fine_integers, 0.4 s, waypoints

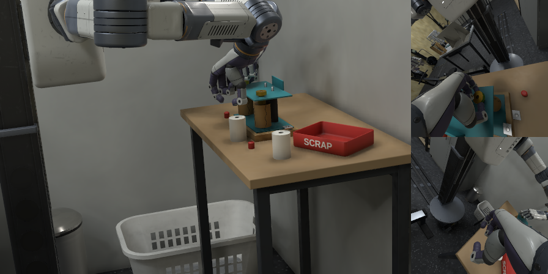R 372 -359 178, 0 0 -100, -40 92 0, 21, tips 16 21 107, 17 72 107, 6 44 74, -10 40 66, -21 39 59. L 546 101 114, 0 1 -100, 87 49 1, 12, tips 17 -27 106, 18 -65 108, 6 -44 69, -10 -40 61, -21 -40 55. Base. Camera -4 -1795 540, 21 94 -28, 97 -24 -8
37231,-35925,17795,6340,-30759,6,2145,1638,2139,10665,1663,7212,10742,606,4356,7387,-989,4011,6584,-2108,3912,5949,54615,10101,11391,-15778,-27130,-129,1176,1670,-2742,10629,1805,-6483,10756,644,-4353,6905,-972,-4023,6132,-2081,-4031,5521,0,0,0

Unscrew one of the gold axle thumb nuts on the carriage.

37221,-35908,17806,6340,-30755,18,2170,1633,2072,10662,1650,7205,10744,608,4358,7398,-997,4001,6551,-2149,3913,5885,54756,10319,11422,-2256,-31334,-80,0,1847,-3595,10381,1954,-5519,10402,645,-4357,6413,-967,-4118,5660,-2127,-4160,5193,-14,2,1
